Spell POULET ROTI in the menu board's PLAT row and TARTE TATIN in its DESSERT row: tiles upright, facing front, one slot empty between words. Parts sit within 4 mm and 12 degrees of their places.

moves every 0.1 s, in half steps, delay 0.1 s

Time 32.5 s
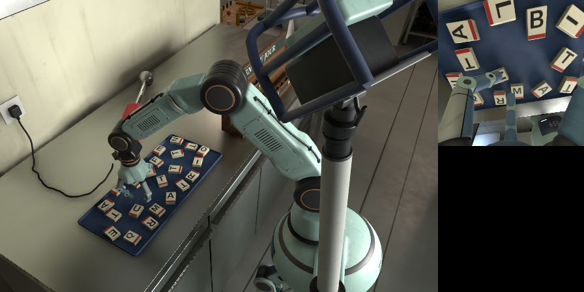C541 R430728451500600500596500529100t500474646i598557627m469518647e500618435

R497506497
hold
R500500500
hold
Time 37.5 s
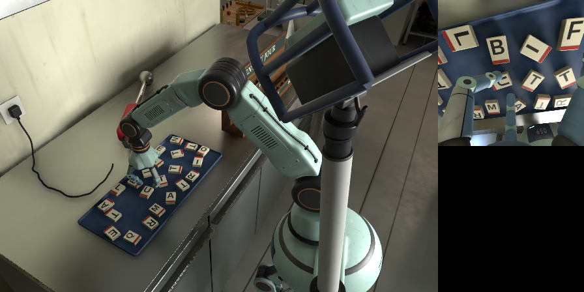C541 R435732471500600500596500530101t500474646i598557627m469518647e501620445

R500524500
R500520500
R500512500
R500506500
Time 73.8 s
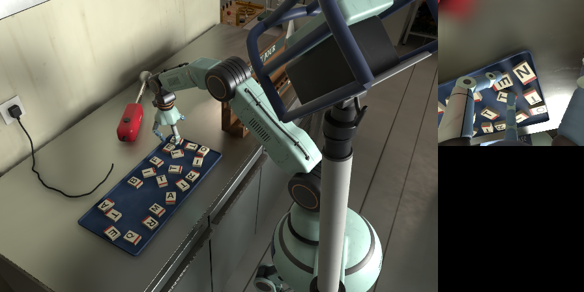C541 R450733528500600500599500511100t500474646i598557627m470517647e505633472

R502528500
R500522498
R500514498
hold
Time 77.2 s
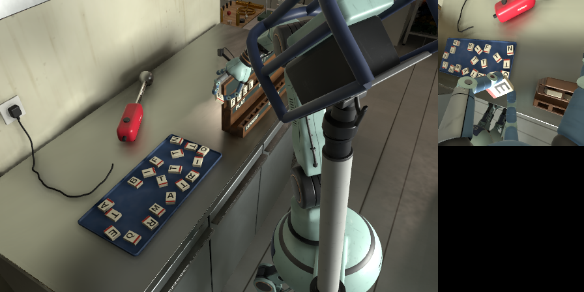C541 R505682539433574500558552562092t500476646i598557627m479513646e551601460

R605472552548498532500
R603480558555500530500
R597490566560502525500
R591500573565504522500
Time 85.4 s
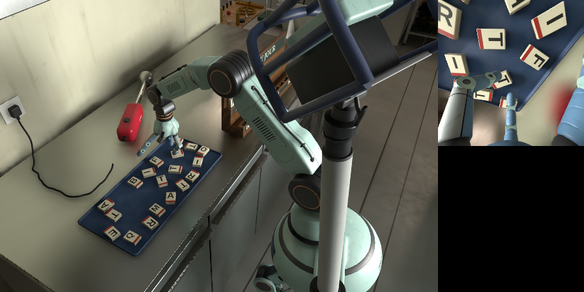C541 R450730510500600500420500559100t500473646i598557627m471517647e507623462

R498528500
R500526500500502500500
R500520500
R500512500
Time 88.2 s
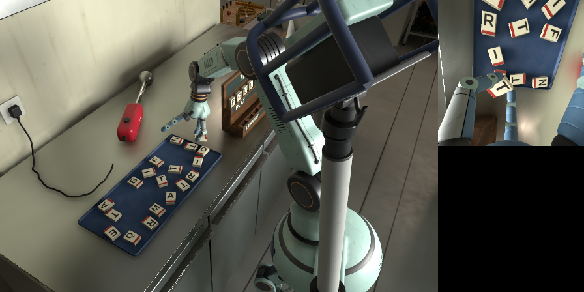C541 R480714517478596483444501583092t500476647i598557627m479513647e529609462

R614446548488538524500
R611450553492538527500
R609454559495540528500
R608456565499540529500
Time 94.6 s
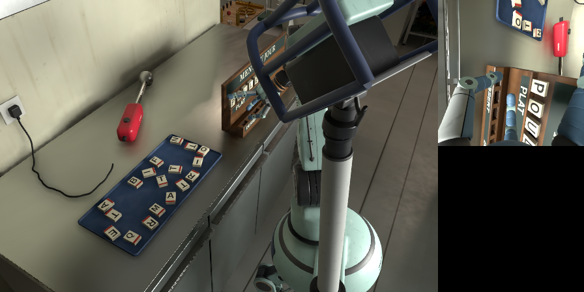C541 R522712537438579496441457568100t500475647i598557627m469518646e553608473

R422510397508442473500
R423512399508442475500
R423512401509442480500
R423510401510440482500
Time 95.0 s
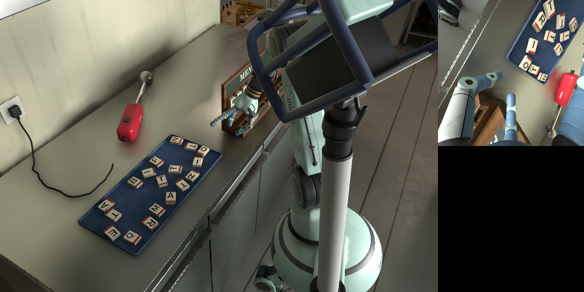C541 R506715515460589481412467533100t500475647i598557627m469518646e543603461

R425510402512440484500
R427510402512438486500
R427510402511438490500
R429510403510440492500
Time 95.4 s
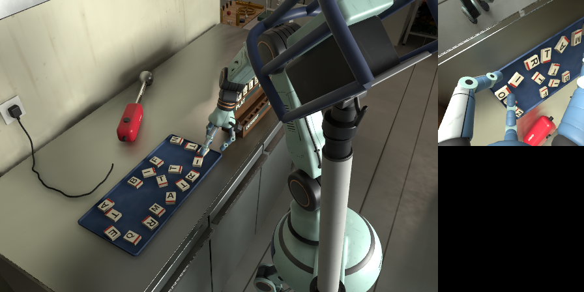C541 R491717493480595475404476487100t500475647i598557627m469518646e535601451

R431510403512440495500
R429512401511438496500
R431512403511438498500
R431512403513440499500
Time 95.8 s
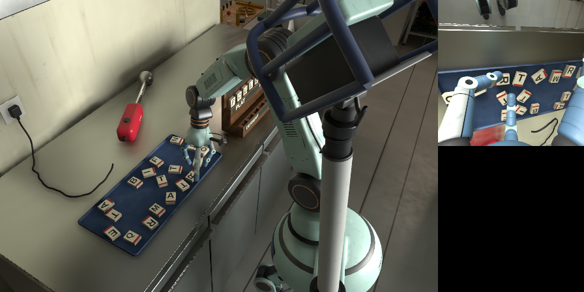C541 R476720472495598479419483443100t500475647i598557627m469518646e528601443

R430514399512440501500
R432514397510440502500
R434516398511440505500
R435518400513440507500
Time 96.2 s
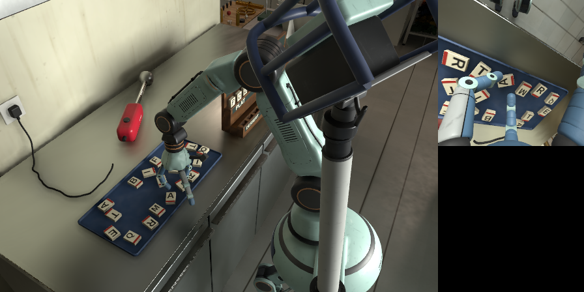C541 R461723450502599488453491412100t500475647i598557627m469518646e521603435

R437518401513442507500
R448516416513446507500
R461516433511454507500
R474516455507470504500
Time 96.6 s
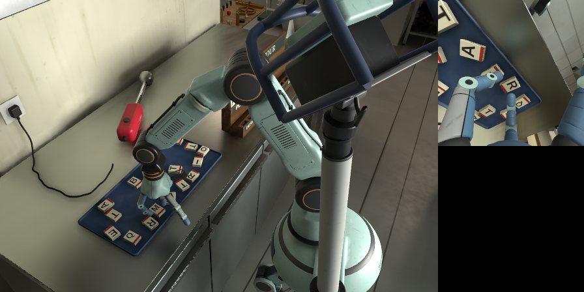C541 R449727432501600499492499400100t500475647i598557627m469518646e513607428

R485514476503486503500
R492508490
R499504496498498500500
hold
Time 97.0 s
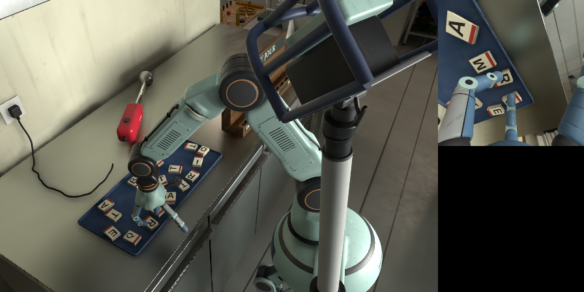C541 R447729428500600500499500400100t500475647i598557627m469518646e511608426

R500502500500500500500
hold
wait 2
Rt500494500m501499500
Rt500493500
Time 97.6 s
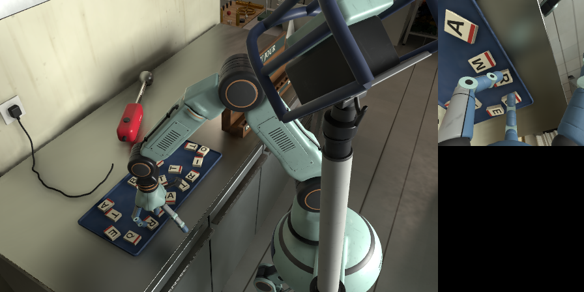C541 R447729428500600500499500400100t500475647i598557627m469518646e511608426

hold
hold
hold
hold
hold
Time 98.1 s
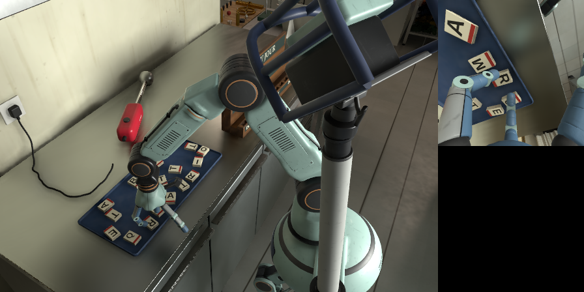C541 R447729428500600500499500400103t500468647i598557627m470517646e511608426

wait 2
R500504498500502500500
R501510496500506500500
R499516494500514500500
R498520493500522500500
R499524494500520500500
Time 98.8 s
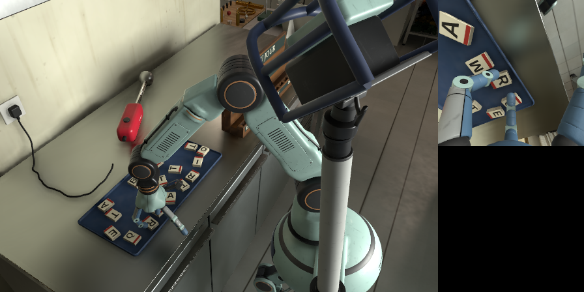C541 R447732427500600500492500400103t500468647i598557627m470517646e509609426

R501528496500512500500
R500524498500506500500
R500514500
R500508500
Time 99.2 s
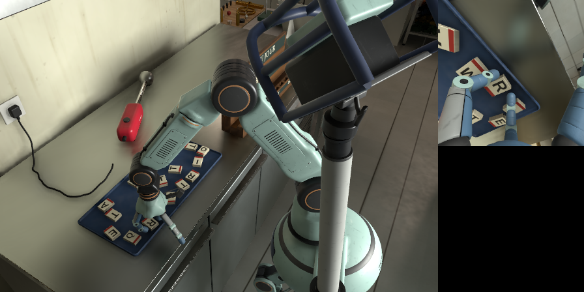C541 R447737426500600500483500401103t500468647i598557627m470517646e507611426

hold
hold
hold
Rt500507500m508495500
hold
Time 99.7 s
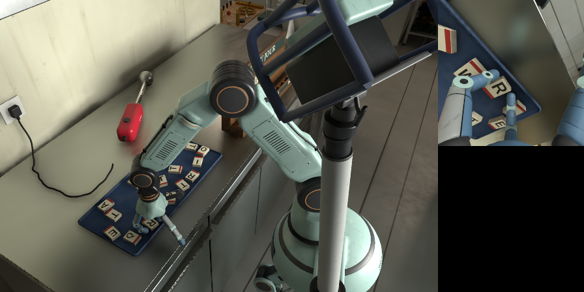C541 R447737426500600500483500401102t500469647i598557627m471517646e506612426

hold
hold
Rt500503499m504498500
Rt500505497m506496500
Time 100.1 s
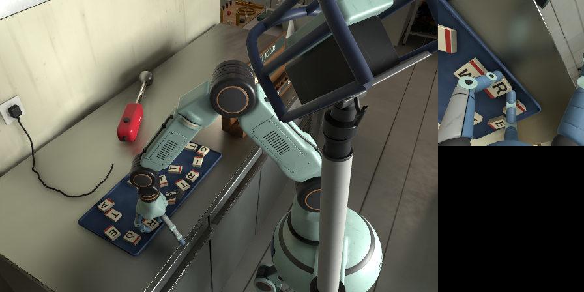C541 R447737426500600500483500401094t500474647i598557627m477514647e506612426

Rt500507496m507495499
Rt500507496m507494498
Rt500507497m507492497
Rt500506499m507490496
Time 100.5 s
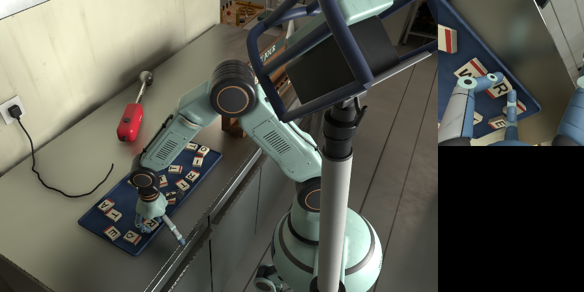C541 R447737426500600500483500401092t500477645i598557627m478514648e506612426

hold
hold
R502490507500502502500
R507476514499504504500
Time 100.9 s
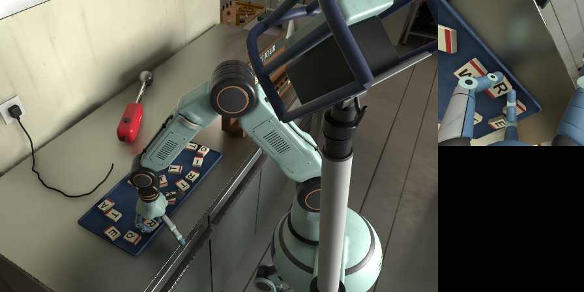C541 R447737426500600500483500401092t500476646i598557627m479513647e506612426

R519460533499514504500
R532452555497526503500
R545448577491546502500
R555450589486560499500
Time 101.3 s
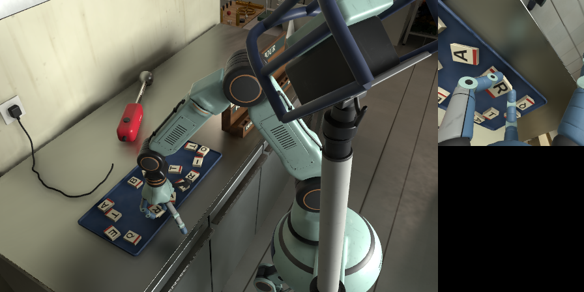C541 R454727438496600497463496407092t500476646i598557627m479513647e518604430

R561452597484564498500
R567456600487564501500
R568462601489562502500
R571466599489562502500
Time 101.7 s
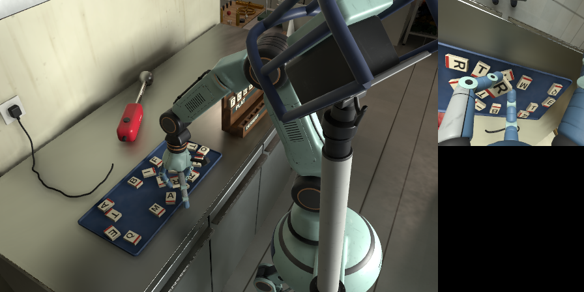C541 R468717459492599489425486435092t500476646i598557627m479513647e531599435

R569470599491562504500
R569472597491562504500
R571472599492562506500
R573476600492562506500
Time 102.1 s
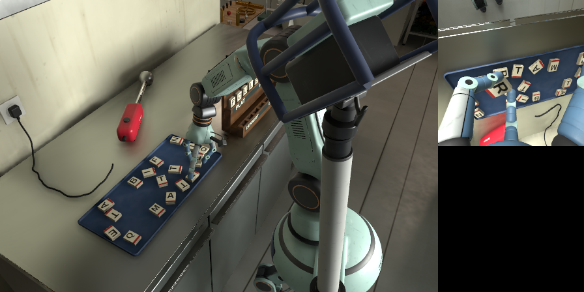C541 R483711480481597487405479477092t500476646i598557627m479513647e539596437

R573478598492562508500
R573480598492560508500
R573480600491560510500
R574482602493558513500
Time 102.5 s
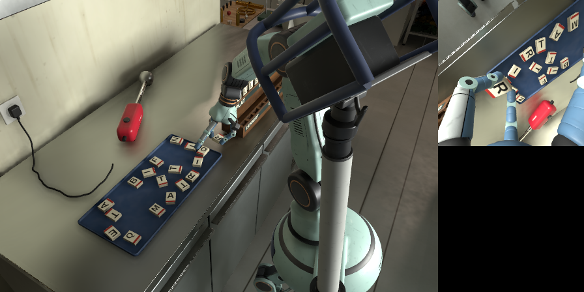C541 R496706499470595490405472517092t500476646i598557627m479513647e543596440

R578484605494558515500
R578484603494556515500
R578484605494554517500
R575486606495552519500
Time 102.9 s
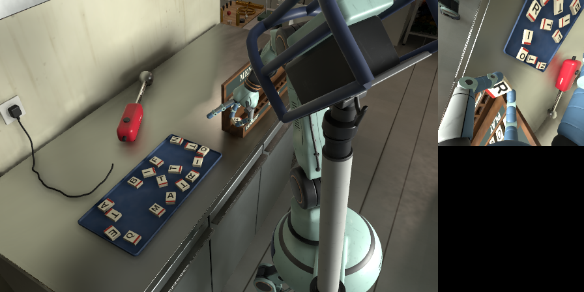C541 R515702524456590502429463560092t500476646i598557627m479513647e548598451

R577488609497550522500
R579488609498546524500
R578490611500544525500
R578492613502542527500
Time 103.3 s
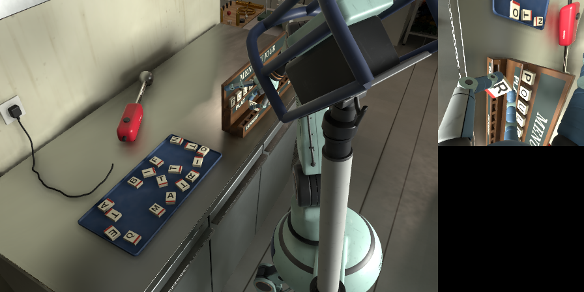C541 R532699549443581517461455581092t500476646i598557627m479513647e556603465

R573492616503540530500
R571492616505536530500
R569494615507532530500
R567494617509530533500
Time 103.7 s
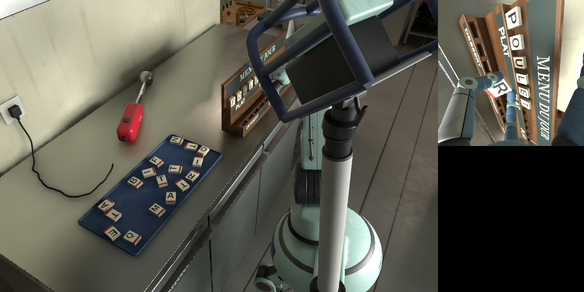C541 R548696574434566536495449586092t500476646i598557626m479513647e567612480

R560496619511528533500
R554498620512526536500
R546498618515522539500
R536500616519518540500
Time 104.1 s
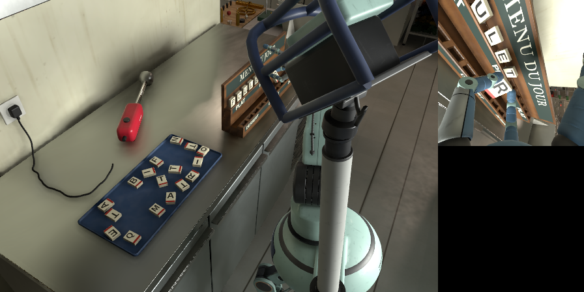C541 R560694600427544552524445580092t500476646i598557626m479513647e578629495

R523502612521514542500
R508504603521510542500
R493508581521508542500
R484510558517506541500
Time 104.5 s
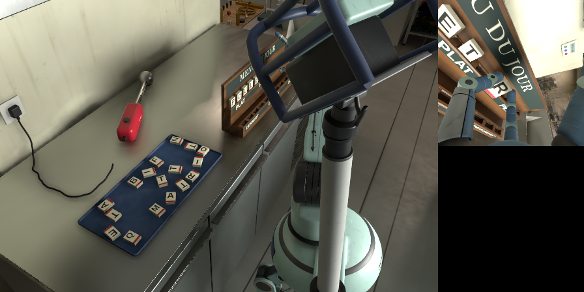C541 R564694622423513562547446570092t500476646i598557626m479513647e585654507

R481510535512502528500
R484510517507500512500
R488506507505500503500
hold
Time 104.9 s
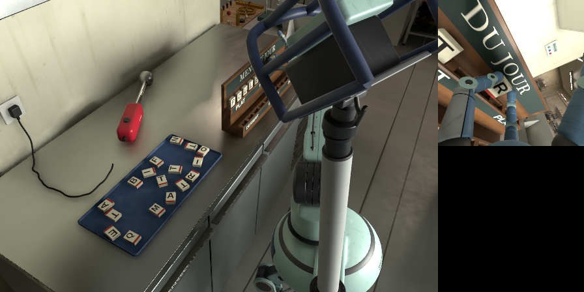C541 R561695627422499563554448566092t500476646i598557627m479513647e585665510

hold
hold
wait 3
R500504500502496500500
R500508498502494500500
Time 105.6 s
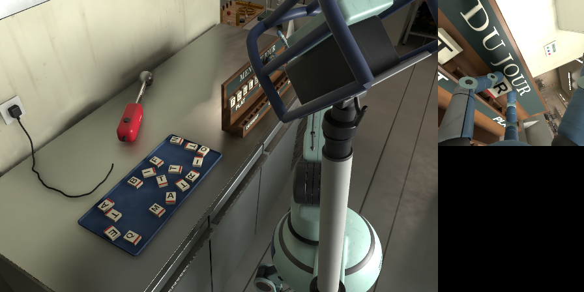C541 R561695627422499563554448566092t500476646i598557627m479513647e585666511

R502514499501494502500
R500518500501494502500
R500522500
R500522500
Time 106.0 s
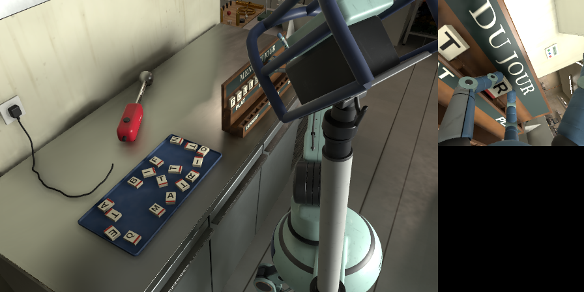C541 R561698626419498559551447568092t500476646i598557627m479513647e586673511

R500516500
R500510500
R500504500
hold
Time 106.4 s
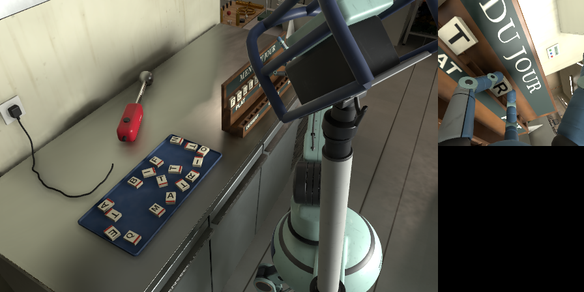C541 R561701626419497559551448568092t500476646i598557627m479513647e586674512

hold
Rt500490500m492505500
Rt500486499m489507499
Rt500483499m489506499
Rt500495500m494503500
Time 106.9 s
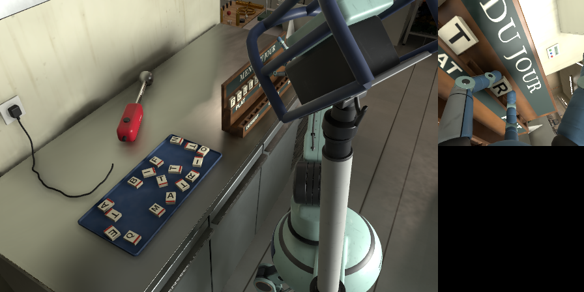C541 R561701626419497559551447568104t500466646i598557627m472518647e586674512

Rt500505501m501499500
Rt500508501m504497500
Rt500506500
Rt500503500
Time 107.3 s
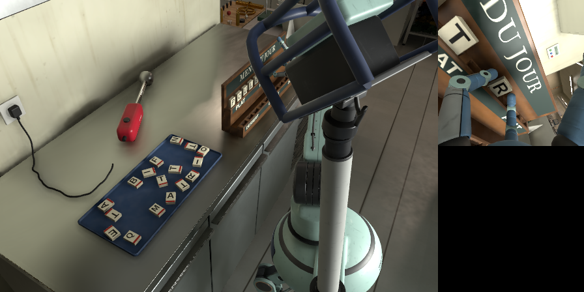C541 R561701626419497559551447568103t500468647i598557627m471518647e586674512

hold
hold
R513500491
R529500480
R551500467
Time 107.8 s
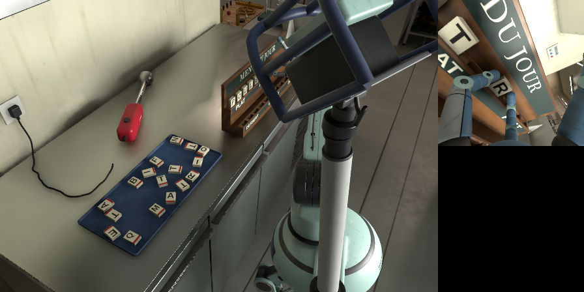C541 R562701626419497559551447568101t500469647i598557627m472517647e587674511

R563500460
R553500465500498500500
R535500475
R517500488
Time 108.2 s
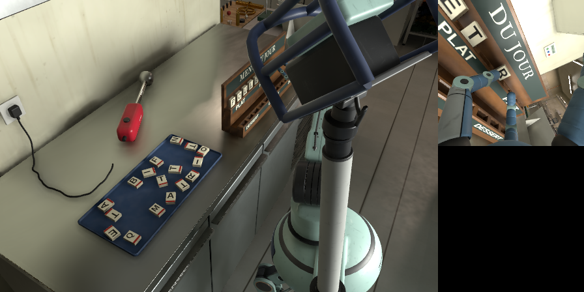C541 R574702618419497559551447568101t500469647i598557627m472517647e593667508

hold
hold
hold
B499498500
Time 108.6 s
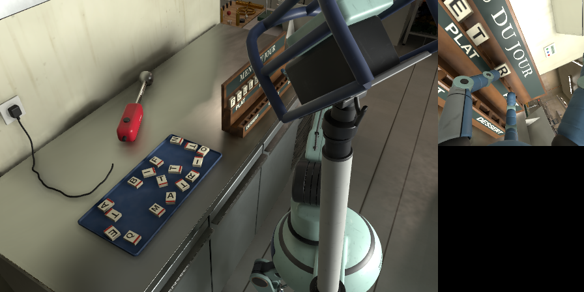C541 R576701617419497559551447568101t500469647i598557627m472517647e594667508

B498494500
B495489500
B493483500
B491478500
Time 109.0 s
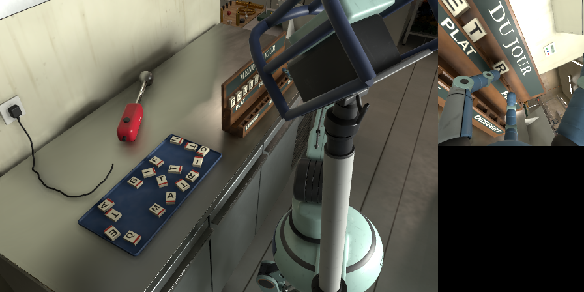C541 R578701620419497559551447568101t500469647i598557627m472517647e597667512

B489473500
B487469500
B486466500
B486465500
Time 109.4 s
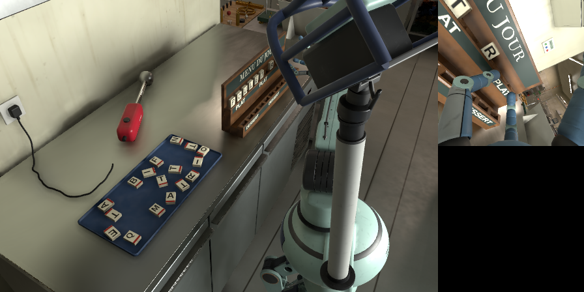C541 R588701631419497559551447568101t500469647i598557627m472517647e606667523

B486464499
B486464499
B486466500
B487469500
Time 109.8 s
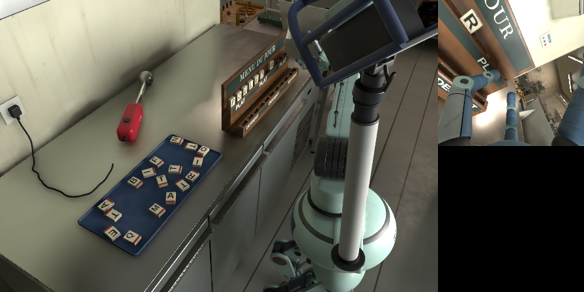C541 R598702644419497559551448568101t500469647i598557627m472517647e616667536

B488472500
B490476500
B492481500
B495486500
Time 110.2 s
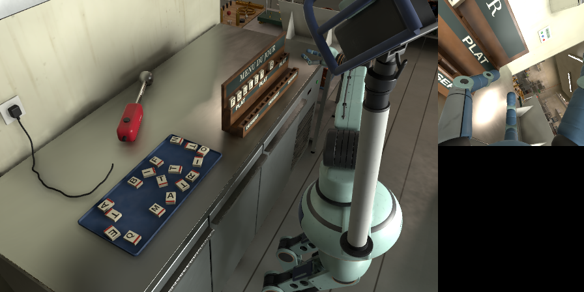C541 R606702653419497559551448568101t500469647i598557627m472517647e624667545

B497492500
hold
hold
R499498494498500501500
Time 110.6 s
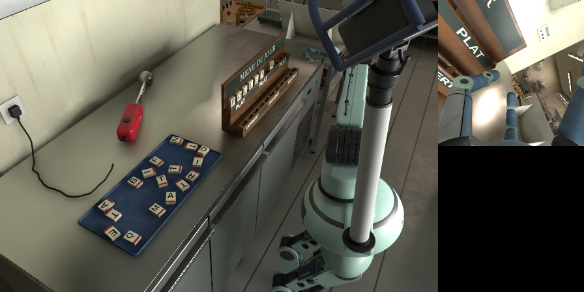C541 R607701655419497559551447568101t500469647i598557627m472517647e625667546

R499500487493502502500
R493500478483502504500
R484498463470500507500
R472496446451498509500
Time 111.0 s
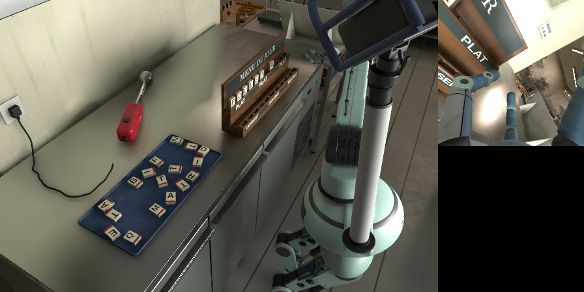C541 R605702650420502560554459574101t500469647i598557627m472517647e623658544

R461496431434498511500
R450496418426498509500
R444496408426498507500
R437494401427500505500
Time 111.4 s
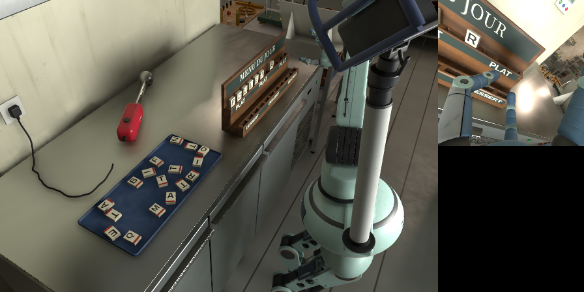C541 R595702633418525552555504584101t500469647i598557627m472516647e616636536

R436492398432500502500
R433492393434500499500
R430492391435502495500
R428490390436504491500
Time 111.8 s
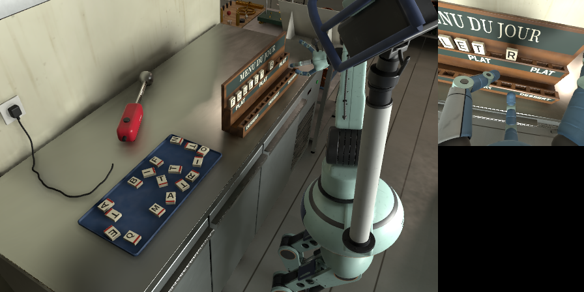C541 R581701610419546537557543570101t500469647i598557627m472516647e605618524

R430488391439506488500
R428488390444506485500
R426488388445506479500
R424488387451506474500
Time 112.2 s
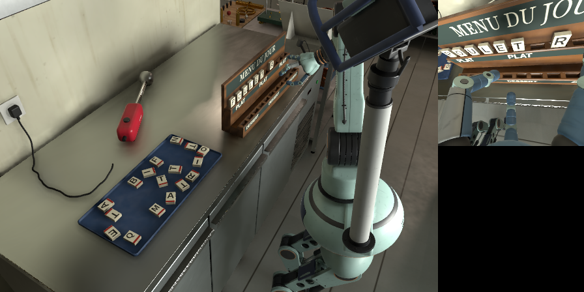C541 R566699585427566517566561544101t500469647i598557627m472516647e592605508

R422488387456506471500
R422488389462508468500
R419488390468508463500
R420490395476506463500
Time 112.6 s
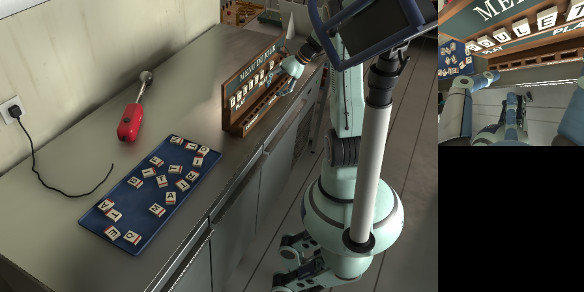C541 R549698560446584500582553522101t500469647i598557627m472516647e582597488

R417492398482506463500
R416496404490506465500
R415498410497506468500
R413502417502508474500
